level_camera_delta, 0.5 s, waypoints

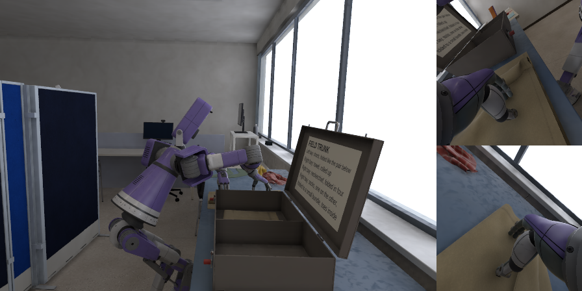R 278 516 1754, -1 100 0, 98 1 19, 79, tips 15 0 124, 21 94 126, 4 94 126, -13 95 121. L 33 518 1713, -1 100 0, -27 0 96, 30, tips 15 -24 124, 21 -69 125, 4 -70 125, -13 -70 122. Base. Camera 543, 0 12 99, 100 -3 0

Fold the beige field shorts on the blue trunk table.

R500505482500500500500t500500500i500500500m500500500r500500500 L500504484500500500501t500499500i500500500m500500500r500500500
